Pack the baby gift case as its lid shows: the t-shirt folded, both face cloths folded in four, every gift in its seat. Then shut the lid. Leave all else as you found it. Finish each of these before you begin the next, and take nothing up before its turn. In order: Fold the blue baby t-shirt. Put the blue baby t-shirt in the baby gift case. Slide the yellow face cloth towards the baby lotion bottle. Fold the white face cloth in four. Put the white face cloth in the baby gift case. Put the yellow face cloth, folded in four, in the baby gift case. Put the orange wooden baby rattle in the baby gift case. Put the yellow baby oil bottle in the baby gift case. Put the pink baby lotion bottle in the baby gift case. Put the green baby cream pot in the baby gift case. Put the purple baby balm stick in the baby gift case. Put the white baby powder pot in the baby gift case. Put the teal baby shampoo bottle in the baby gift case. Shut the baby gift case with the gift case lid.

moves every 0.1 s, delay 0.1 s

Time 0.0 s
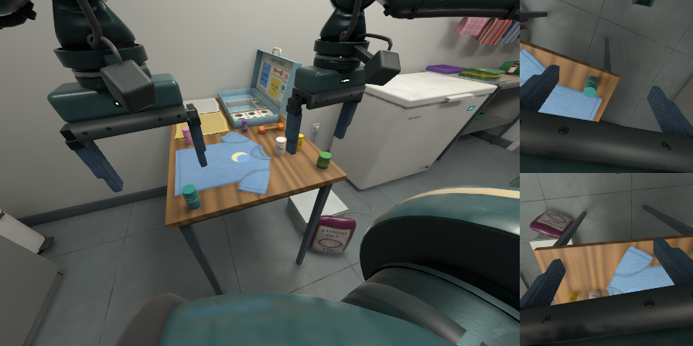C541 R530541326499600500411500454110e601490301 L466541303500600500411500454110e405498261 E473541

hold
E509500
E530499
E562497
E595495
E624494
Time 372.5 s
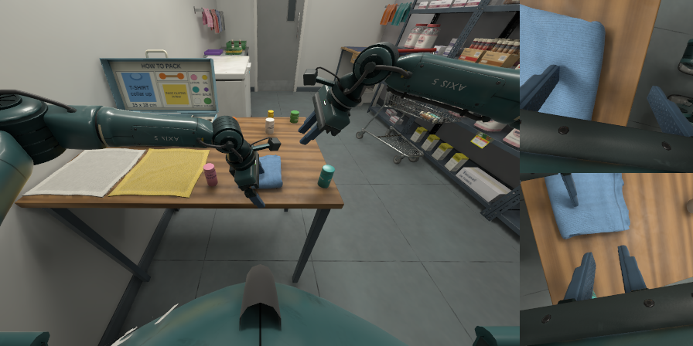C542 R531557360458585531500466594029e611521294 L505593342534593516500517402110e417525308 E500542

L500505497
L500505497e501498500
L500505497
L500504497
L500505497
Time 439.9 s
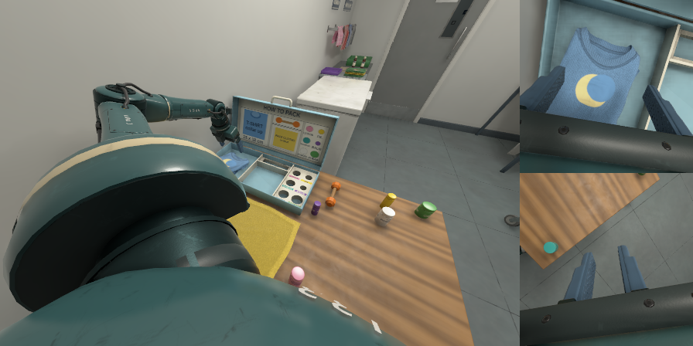C542 R630547256506588547577466554029e611520160 L471608422516595528587500451098e429533345 E555542

L497467494504500498500
L496468493504500498504e485490486
L496470493504500498500e486492486
L497473494503500498500e488491486
L498480496502500498500
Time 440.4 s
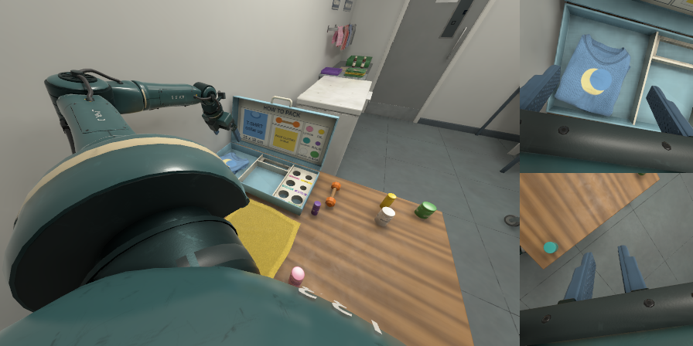C542 R630547256506588547577466554029e611520160 L469591419520591536587500451108e420526337 E555542

L499487498
L499494499501500499500
hold
L500500500500500500500
hold
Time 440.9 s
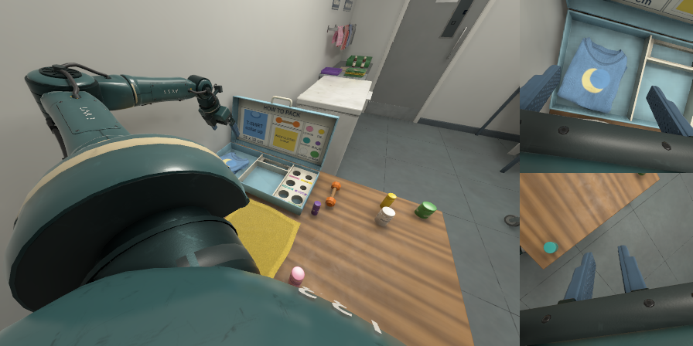C542 R630547256506588547577466554029e611520160 L469586418522590537587499451108e418523334 E555542

hold
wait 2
L499506499499501501500
L498512499498502502493
L496521499496502503500
L495528498494503504490
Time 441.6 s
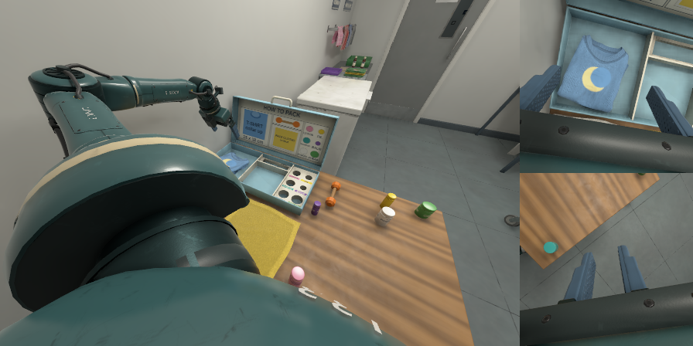C542 R630547256506588547577466554029e611520160 L468589418521591536586500449104e418524334 E555542

L494533498493503505500
L494536497492503505493
L493536498492504505500
L493535498493504505494
L494533498493504505500
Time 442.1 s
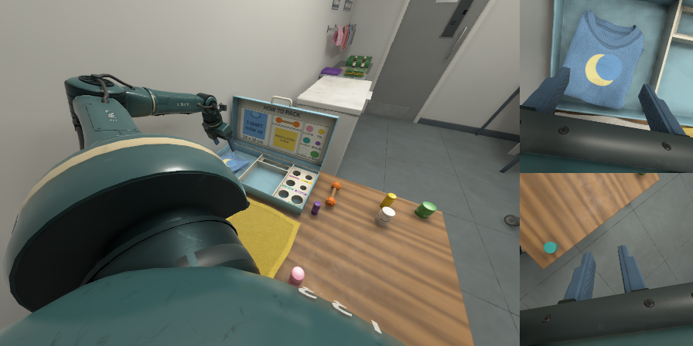C542 R630547256506588547577466554029e611520160 L465606416515596522583500444087e424529341 E555542

L494531497493503505500
L495523498495502504500
L497514499497501502500
L498507500499501501500
L500502500500501500497
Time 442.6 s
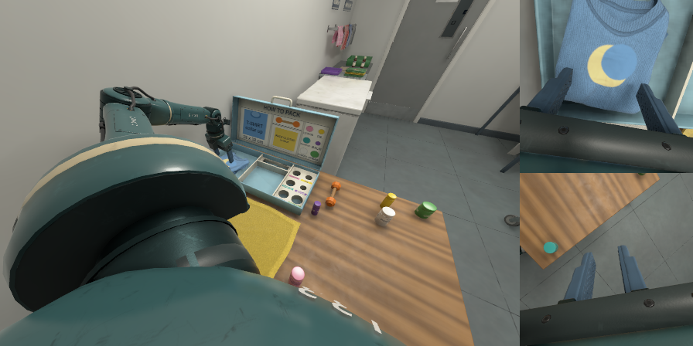C542 R630547256506588547577466554029e611520160 L462620415509599511580500440080e430535346 E555542

L500500500500500500500
hold
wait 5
L501500500
hold
hold
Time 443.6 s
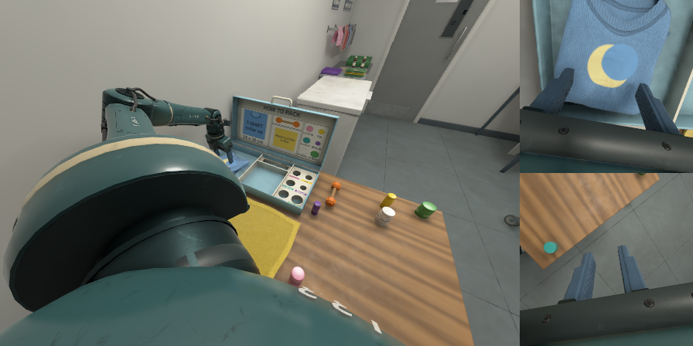C542 R630547256506588547577466554029e611520160 L462621415508599511580500440077e430535346 E555542

hold
L500501500
L500503501
L499505501
L499505500
L500505500
L500506500
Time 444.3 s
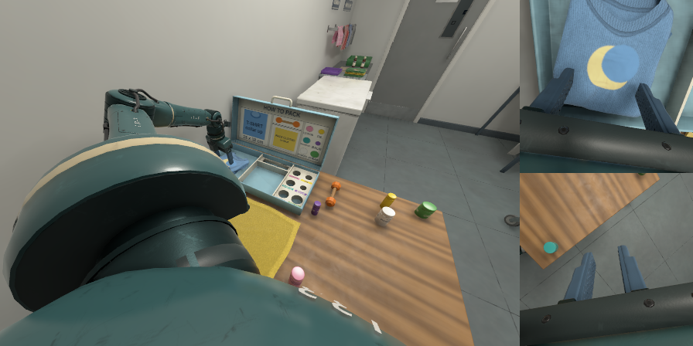C542 R630547256506588547577466554029e611520160 L462622416508599511580500440077e431536346 E555542

L500506500
L500506500
L500505500
L500505500
L500506500
